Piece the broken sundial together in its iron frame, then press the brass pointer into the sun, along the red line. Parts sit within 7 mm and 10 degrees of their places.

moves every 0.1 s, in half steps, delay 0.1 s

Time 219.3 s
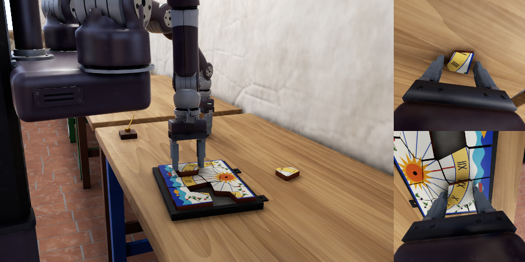C517 R495599487502600493405500470061e489474476 L506604593500600500444500583070e471501553

R498508498
hold
hold
hold
R501500496500500500510 L498498498500500500470
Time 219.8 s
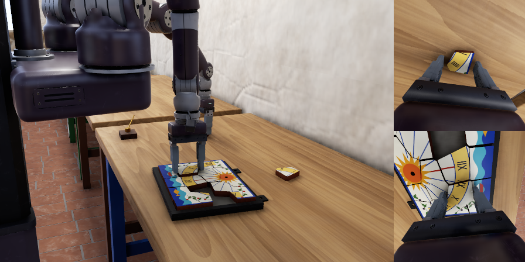C517 R495600487502600494405500470061e489475476 L506604592500600500444500583070e471501553

R500500498500500500503
R498498498
hold
L501498496
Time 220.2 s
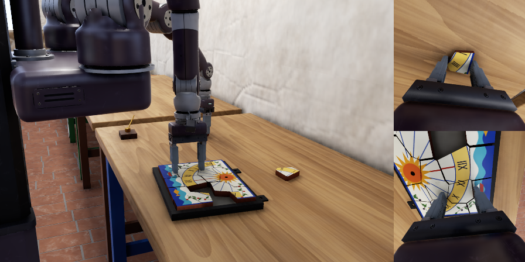C517 R495600487502600493405500470064e489475476 L506604593500600500444500583053e471501553

hold
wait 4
R500488498 L498480498
R503478494 L499464494500502500500
R513482486500506498500 L500456480500512498500
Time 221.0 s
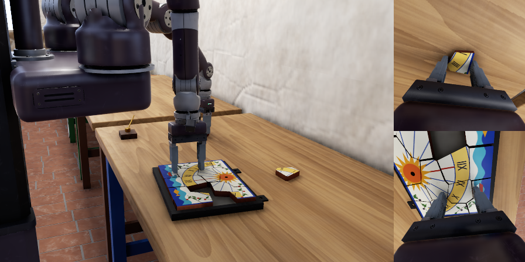C517 R495599487502600493405500470064e489473475 L506602593500600500444500583053e471497553

R528492470500512498500 L500462455500528500500
R552498448502522498500 L504474421500552500500
R572496428502532498500e560498440 L508488390500574502500
R581486415502538498500e563490422 L509496372500586502500
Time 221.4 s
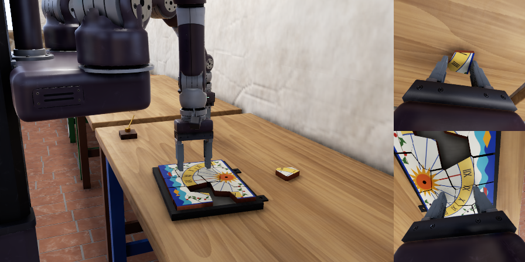C517 R506597477502600494401501485064e497472468 L507597578500600501476499597053e474485546

R580478405502540498500 L508498365500592500500
R573472399502540498500 L506496367498594500500
R566472394503542496500 L506496365498594500500
R557470390503544496500 L508490367498594500500
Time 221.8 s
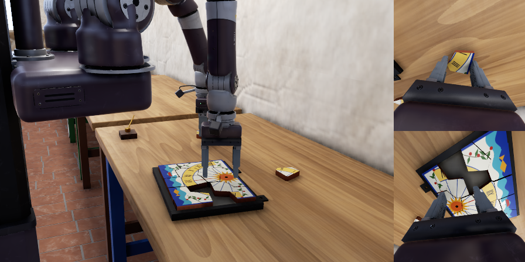C517 R522592457501600496401502514064e510467450 L509596550501600501541499591053e480478532

R545470384500544498500 L508486367500594500500
R532468380500542498500 L508488367500592500500
R520468378500540498500 L510494368498592502500
R506468375500530500500 L508498365498594502500
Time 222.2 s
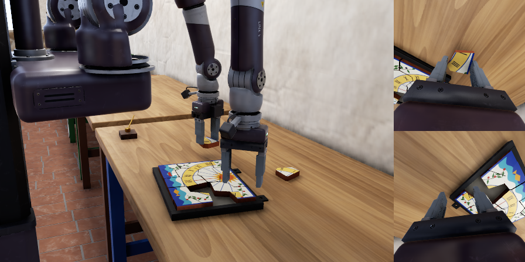C517 R529586432501600498410502543064e516461429 L511595523500600501589499546053e485473514

R496470377500516500500 L508498367498594500500
R482470377500498500500 L510498368498594500500
R469470379500484500500 L510498368498594500500
R460470383500478500500 L508500367498594500500
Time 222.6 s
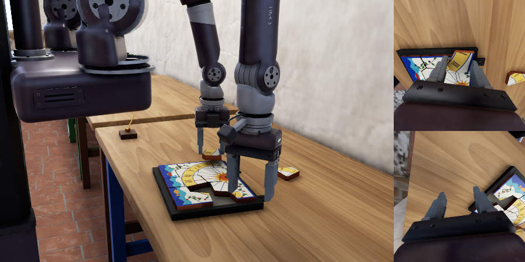C517 R526581406501600500410501544064e516455407 L513594495500600501598500480053e488472494

R453472388500476500500 L508500367498592500500
R450476397500478500500 L510500368498592500500
R453480412500480500500 L510498370498592500500
R464484439498486502500 L509498382498586500500
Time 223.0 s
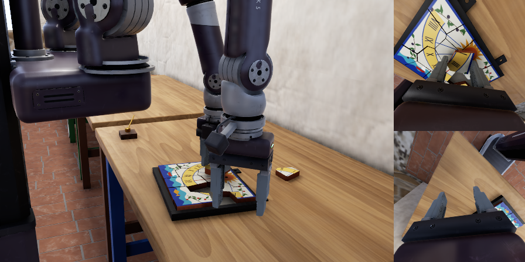C517 R517577386501600501405501532064e508450387 L515595471500600501571501429053e486474475

R476490463498492502500 L507498396498576500500
R489494484 L505496426498552500500
L505496452498532500500
L502504480498516500500
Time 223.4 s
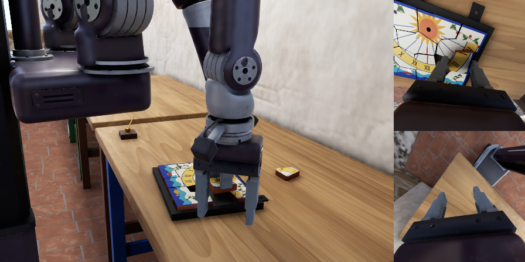C517 R513575379500600501404500527064e506449384 L516594452501600501531501405053e484477465

R498498502 L501508494
L500508500
L498506500
hold
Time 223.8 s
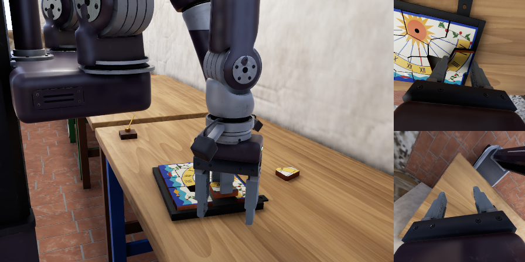C517 R513575379500600500404500527064e506449384 L517596450501600500526500404053e485478464

L498500502
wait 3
R498498502
hold
R497498506 L497498504
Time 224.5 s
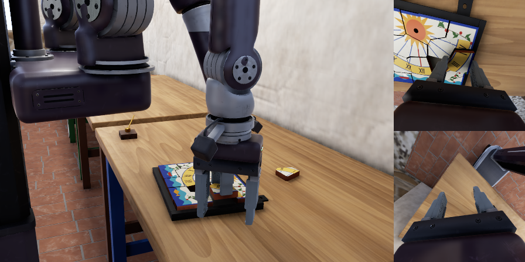C517 R513575379500600500404500527064e506449384 L517596450501600500527500404053e485479464

hold
hold
hold
hold
hold
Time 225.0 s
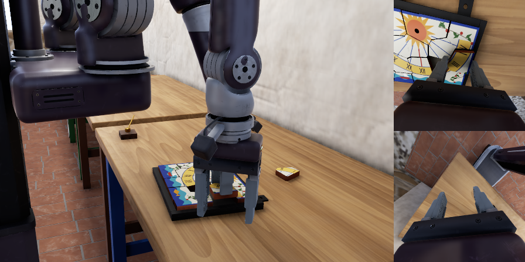C517 R513575379500600500404500527064e506449384 L517596450501600500527500404053e485479465

L496500501
L495502503
L495506503
L498508502
L498510502
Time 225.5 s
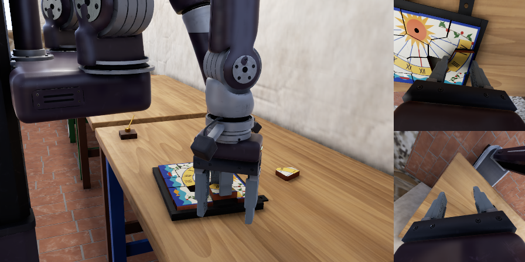C517 R513575379500600500404500527064e506449384 L516598450501600500527500404053e485480465

L498510500
L498510502
L498510502
L500506500
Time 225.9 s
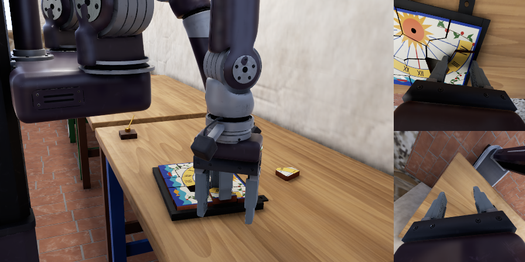C517 R513575379500600500404500527064e506449384 L516600450501600500527500404053e485482464

hold
L500498500
hold
hold
L498500502500500500510
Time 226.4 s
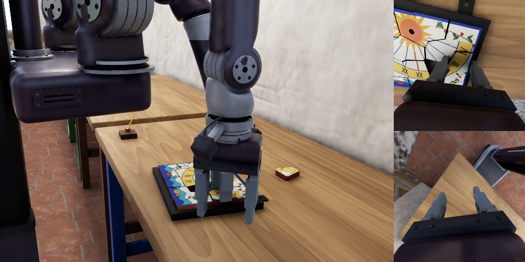C517 R513575379500600500404500527064e506449384 L517601450501600500527500404053e485483464

L498500502500500500503
hold
hold
hold
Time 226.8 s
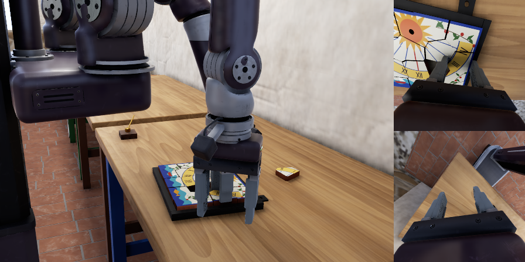C517 R513575379500600500404500527064e506449384 L517601450501600500527500404056e486483464

hold
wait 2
R509502516500510500512 L498486500
R524506533500522500500 L497476504
R548512562498540500500 L489480516500492500500
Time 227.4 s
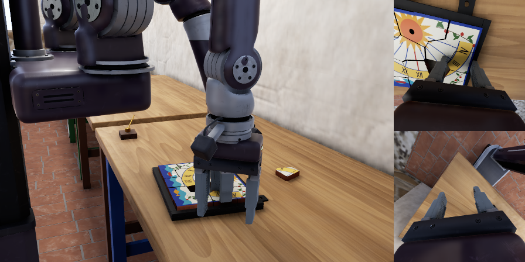C517 R516576382500600500406500534076e508449387 L516599450501600500527500404056e485481465

R566518583498556500500 L480490533500482500500
R575522601500566500500 L465490561500466500500
R576524607500570498500 L450482584500454502500
R575526611500574498500 L440470597500446502500
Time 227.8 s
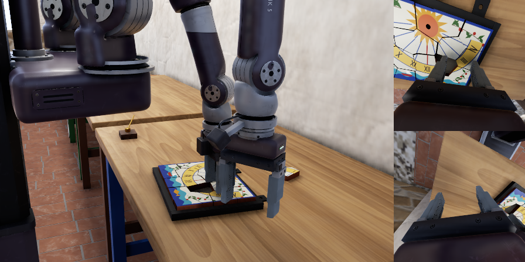C517 R531580402500600499430500571076e521454404 L510596462501600500547500412056e484474471

R568524608500570498500 L438464596500444500500
R549520588502556498500 L447470578500454500500
R531514563502538498500 L464478552502468502500
R520512546502530498500 L472482540502476502500
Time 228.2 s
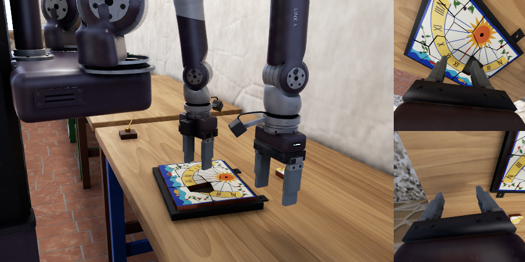C517 R542584419500600499462500592076e532458420 L501591477501600499571499430056e482466482

R519512542502528498500 L473484538502478500500
R520512544500528498500 L472484542500478500500
R532514569500542498500 L463476560500466500500
R545520602500560498500 L448466584500452500500
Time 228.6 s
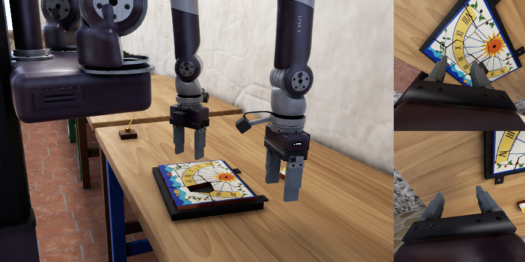C517 R547587429500600500483500599076e535462429 L496587485501600500582499443056e480461489

R547524622500570498500 L437462600500444502500
R546524628500574498500e499546581 L434460604500442502500e439464580
R544524628502574498500e496550577 L438464594500444502500e434468573
R540524627502572498500e491556572 L445468581500452500500
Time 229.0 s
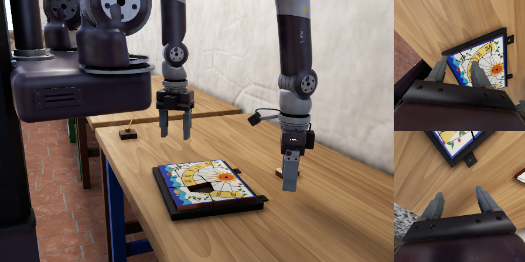C517 R558593457500600500539500592076e534471446 L482579508501600499599499484056e468453505

R536526628502572498500 L458476562502464502500
R534524628502572498500 L475484538502478502500
R529522621502566498500 L487492518502488502500
R523520610502560498500 L495496507
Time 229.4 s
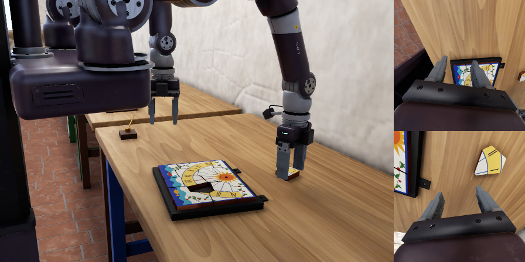C517 R565598484500600500579500561076e530486459 L476575518500600500600500504056e463449512

R514514580503544496500
R509508550503528496500
R504510525502514498500
R503516509
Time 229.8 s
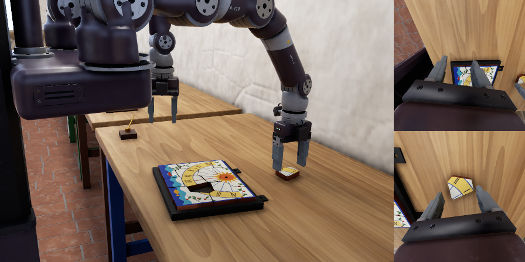C517 R567600496501600500591499542076e527497464 L476575518500600500600500504056e463449513

R500516500
R500514498
R500508498
hold
